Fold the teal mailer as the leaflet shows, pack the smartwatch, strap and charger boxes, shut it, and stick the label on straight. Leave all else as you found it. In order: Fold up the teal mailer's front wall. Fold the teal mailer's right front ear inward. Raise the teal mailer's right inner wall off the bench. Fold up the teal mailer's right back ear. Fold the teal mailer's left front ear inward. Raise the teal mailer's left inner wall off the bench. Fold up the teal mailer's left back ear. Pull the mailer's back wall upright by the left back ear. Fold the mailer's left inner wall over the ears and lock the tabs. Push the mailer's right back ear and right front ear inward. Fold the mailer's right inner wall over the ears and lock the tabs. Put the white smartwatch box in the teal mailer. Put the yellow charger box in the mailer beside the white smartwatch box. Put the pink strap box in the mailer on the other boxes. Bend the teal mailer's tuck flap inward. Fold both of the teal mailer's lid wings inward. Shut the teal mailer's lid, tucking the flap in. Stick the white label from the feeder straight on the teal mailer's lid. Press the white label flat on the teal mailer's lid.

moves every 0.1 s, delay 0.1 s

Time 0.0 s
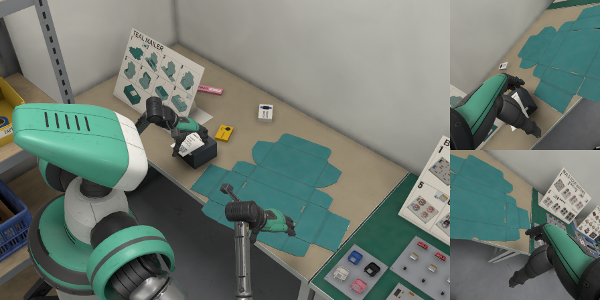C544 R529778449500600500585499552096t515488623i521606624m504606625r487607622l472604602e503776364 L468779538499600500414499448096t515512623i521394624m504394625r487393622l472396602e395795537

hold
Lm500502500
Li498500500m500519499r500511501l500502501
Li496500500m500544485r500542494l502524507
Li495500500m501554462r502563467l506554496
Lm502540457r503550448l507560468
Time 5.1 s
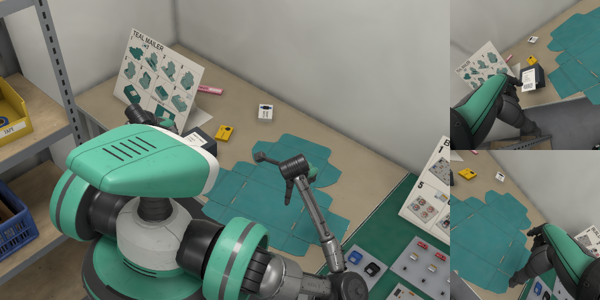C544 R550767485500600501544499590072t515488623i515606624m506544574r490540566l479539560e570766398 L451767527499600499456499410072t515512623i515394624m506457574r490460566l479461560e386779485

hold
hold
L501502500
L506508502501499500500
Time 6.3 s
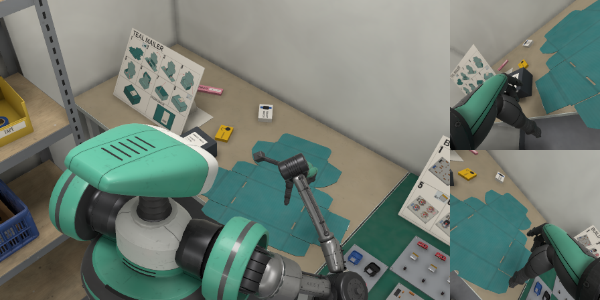C544 R550767485500600501544499590072t515488623i515606624m506544574r490540566l479539560e570766398 L473797523501598518455517412072t515512623i515394624m506457574r490460566l479461560e388790469

L546539445513515494500e499513464
L542530440512516493500
L536521440510515493500
L528514447507514494500
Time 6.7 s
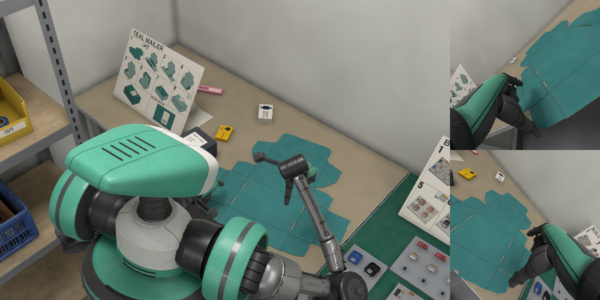C544 R550767485500600501544499590072t515488623i515606624m506544574r490540566l479539560e570766398 L491811503514593534442535427072t515512623i515394624m506457574r490460566l479461560e388794456

L520508460505511495500
L511504476502507497500
L505501490
hold
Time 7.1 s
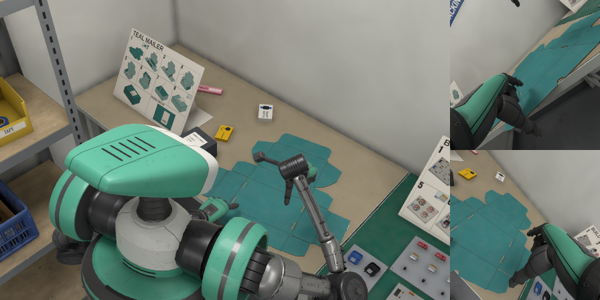C544 R550767485500600501544499590072t515488623i515606624m506544574r490540566l479539560e570766398 L498814489523590537435542437072t515512623i515394624m506457574r490460566l479461560e387795451

hold
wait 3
L499499500
hold
hold
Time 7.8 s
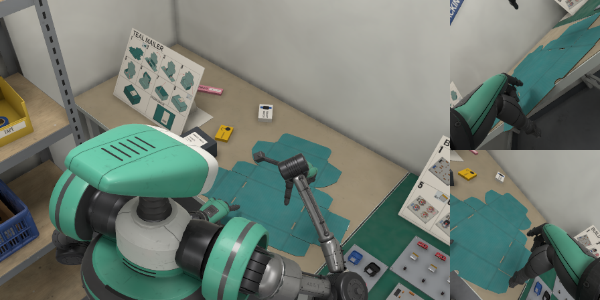C544 R550767485500600501544499590072t515488623i515606624m506544574r490540566l479539560e570766398 L498813489523590536435542437072t515512623i515394624m506457574r490460566l479461560e387795451

hold
R500501501500499500500
R500504504499496500500
R501511510497491501500e496505504
R502518517495486501500e493509508
R501526523495480502500e490512511
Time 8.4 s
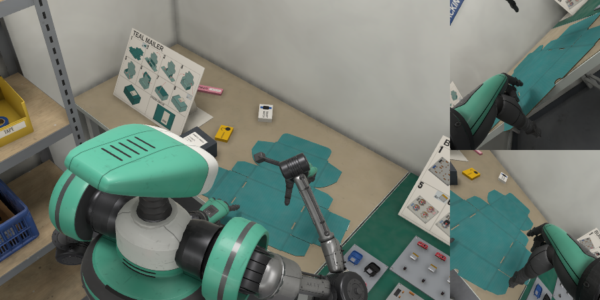C544 R550769487500600498536502593072t515488623i515606624m506544574r490540566l479539560e568768400 L498813488523590536435542437072t515512623i515394624m506457574r490460566l479461560e387795451

R501534528496476502500e488513511
R500541531497473502500e486514512
R499545532499471502500e484515513
R497548531501471502500e483515513
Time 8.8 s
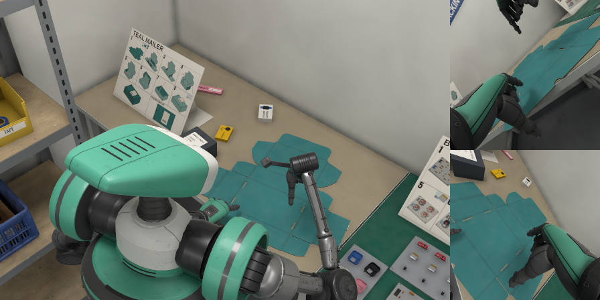C544 R550784499499600492503508600072t515488623i515606624m506544574r490540566l479539560e563773405 L498813489523590536435542437072t515512623i515394624m506457574r490460566l479461560e387795451

R496549528503474502500e483515512
R494546525505477501500e484513510
R494542521506480500500e486511508
R494534516506485500500e488508507
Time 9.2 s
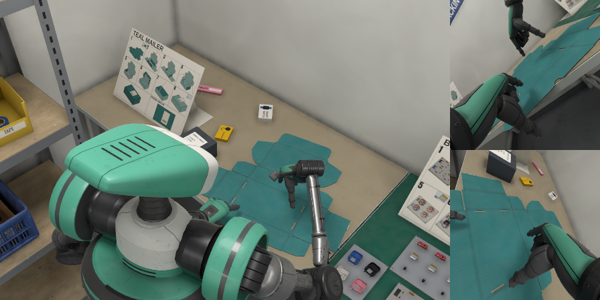C544 R549802510499600495468505595072t515488623i515606624m506544574r490540566l479539560e557778410 L498813489523590536435542437072t515512623i515394624m506457574r490460566l479461560e387795451

R496525511504490500500e491506504
R497513506503494500500 L500500500
R499505502
hold
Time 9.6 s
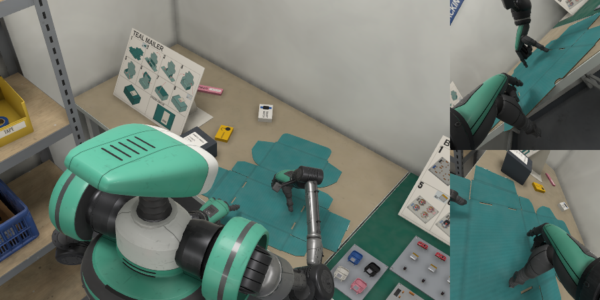C544 R547811514500600500456500590072t515488623i515606624m506544574r490540566l479539560e554780412 L498813489523590536435542437072t515512623i515394624m506457574r490460566l479461560e387795451

hold
Rt500501500i500499500 Lt500499500i500501500
Rt500503501i500497501 Lt500494502i500506502
Rt500504501i500497501 Lt500489501i500511501
Rt500501500i499500500 Lt500486500i500515498
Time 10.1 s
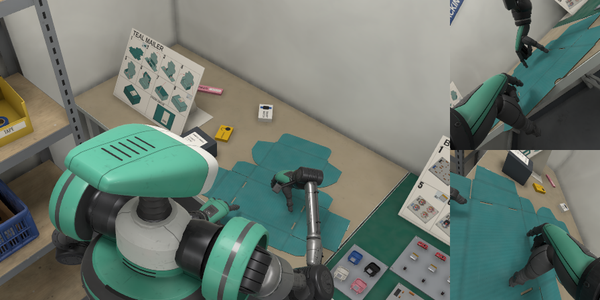C544 R547811514500600500456500590069t515490624i515604624m506544574r490540566l479539560e554780412 L498813489523590536435542437066t515509624i515398625m506457574r490460566l479461560e387795451

Rt500499500i500501500 Lt500489498i500512496
Lt500491493i500510489
Lt500489486i500511485
Lt501490485i501509488
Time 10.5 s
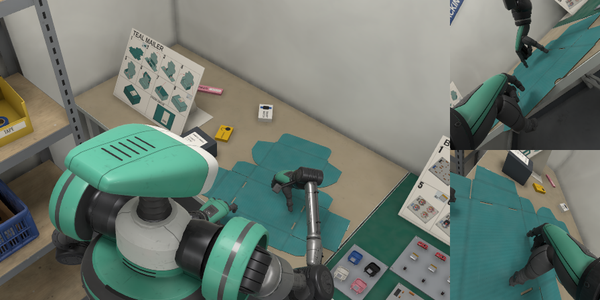C544 R547811514500600500456500590069t515489623i515603624m506544574r490540566l479539560e554780412 L498813489523590536435542437041t516492620i515417617m506457574r490460566l479461560e387795451

Lt500496491i501503493
Lt500498497i500498500
Lt500493497i501505498m500500499r500500499l500500499
Lt500497498i500501500m500500501r500499500l501500500
